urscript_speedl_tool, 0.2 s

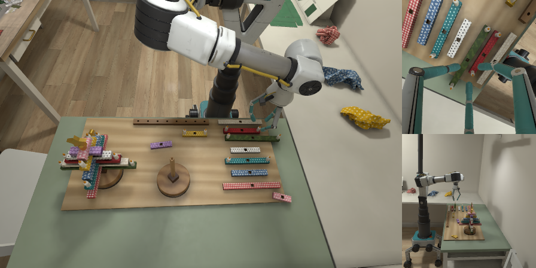R 286 605 426, -1 100 1, -6 -1 100, 42, tips 0 -28 200, 24 14 199, -24 14 199. Base. Camera 740, 8 85 51, 100 -9 0

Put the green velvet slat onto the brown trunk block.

speedl(in_tool([-0.008, 0.001, 0.183, 0.02, -0.02, 0.02]), a=5)
rq_move(193)
set_thumb([0.000, 0.000, 0.000])
set_index([0.000, 0.000, 0.000])
set_middle([0.000, 0.000, 0.000])
set_base([0.000, 0.000, 0.00])
